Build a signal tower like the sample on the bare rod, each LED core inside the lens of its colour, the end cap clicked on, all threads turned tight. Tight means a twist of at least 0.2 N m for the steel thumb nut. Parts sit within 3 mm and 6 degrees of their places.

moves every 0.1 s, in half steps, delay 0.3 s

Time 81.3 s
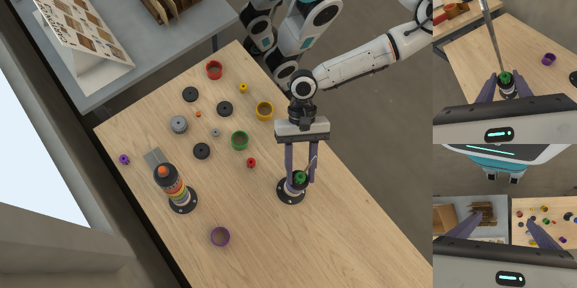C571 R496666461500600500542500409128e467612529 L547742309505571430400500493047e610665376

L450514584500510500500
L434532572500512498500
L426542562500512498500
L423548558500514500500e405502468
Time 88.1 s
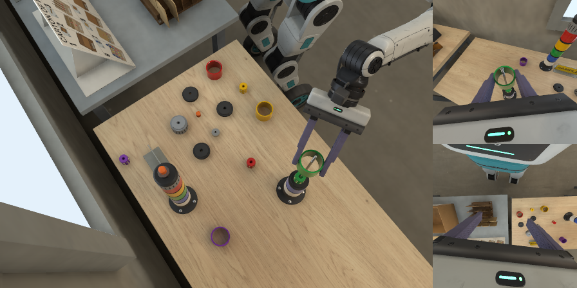C571 R496666461500600500542500409128e467612529 L545714307469570436410500544055e628673392

L500580502e493508494
L500562500e491510494
L502542500
L500524502502500500519
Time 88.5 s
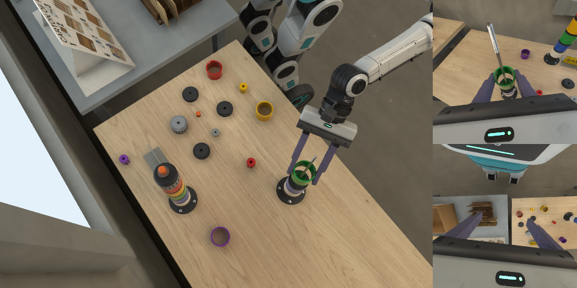C571 R496666461500600500542500409128e467612529 L545735307469570436410500543055e627675391

L500512500
hold
hold
hold
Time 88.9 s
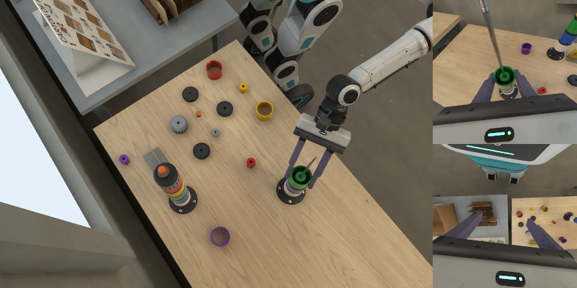C571 R496666461500600500542500409128e467612529 L545743307469571436410500543055e626676390

hold
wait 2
L510494520
L519488545500500500504
L526482571
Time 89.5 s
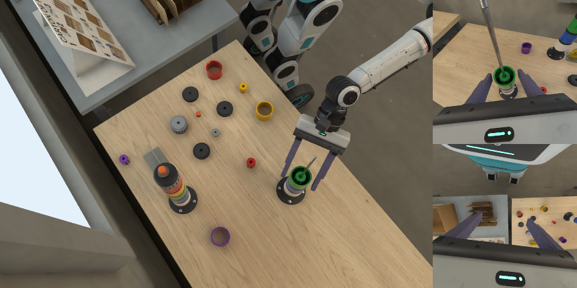C571 R496666461500600500542500409128e467612529 L545743307469571437410499543074e626676390

L519482586
L479498581500498500500
L435516566e474528478
L408528550500498498500e444508433
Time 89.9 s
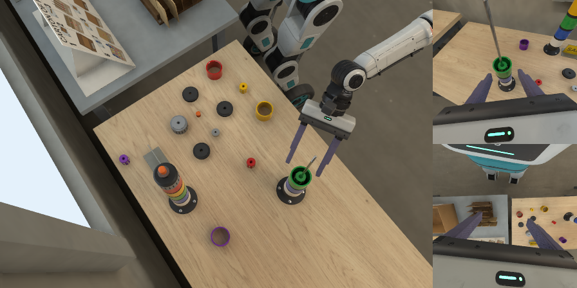C571 R496666461500600500542500409128e467612529 L550741318469571437410500543074e632677397

L402530539500496500500e417462399
L406528532500496500500e396432389
L415528527e374418396
L414528523502498500500
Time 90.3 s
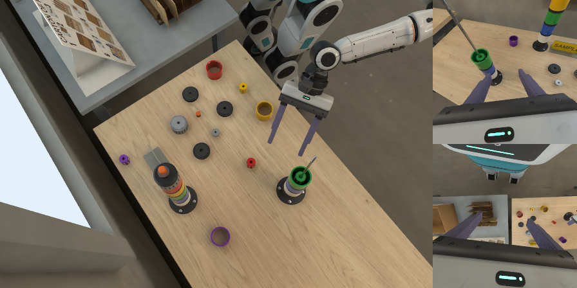C571 R496666461500600500542500409128e467612529 L533745333471570435409500541078e624677388

Re500498500 L401530522502496500500e336442433
L396530521e338474456
Re500504500 L392534527502496500500e359508479
L393530523e382530496
